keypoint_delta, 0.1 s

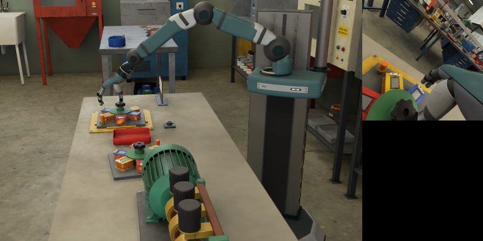R -319 597 1937, 0 100 0, -100 0 9, 71, tips 7 8 124, 21 94 125, 4 94 125. Base. Camera 681, 0 33 94, 100 1 0

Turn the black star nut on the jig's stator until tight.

R508501481514500501485500498t503485498i500500500m500500500
